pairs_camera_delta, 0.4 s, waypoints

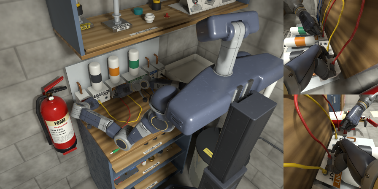R -150 3 1475, -40 12 91, -84 34 -42, 13, tips 17 27 107, 17 67 107, 6 44 74, -10 40 66, -22 40 59. L -327 82 1377, -46 15 88, -79 39 -48, 13, tips 18 -27 106, 17 -66 107, 6 -43 74, -10 -41 66, -21 -39 59. Base. Camera 1040, 1 -76 -65

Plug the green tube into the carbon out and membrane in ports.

R: position x=+127 y=-7 z=-25 rotation rx=-0.2 ry=+21.2 rz=+18.3 grip=-1 thumb thumb_x=+0 thumb_y=+0 thumb_z=+0 index index_x=+0 index_y=+0 index_z=+0 middle middle_x=+0 middle_y=+0 middle_z=+0 ring ring_x=+0 ring_y=+0 ring_z=-1 little little_x=+1 little_y=-1 little_z=+0 | L: position x=+47 y=+31 z=-67 rotation rx=+0.2 ry=-19.2 rz=-16.5 grip=+1 thumb thumb_x=+0 thumb_y=+0 thumb_z=+0 index index_x=+0 index_y=+0 index_z=+0 middle middle_x=+0 middle_y=+0 middle_z=+0 ring ring_x=+0 ring_y=+0 ring_z=-1 little little_x=+0 little_y=+0 little_z=+0
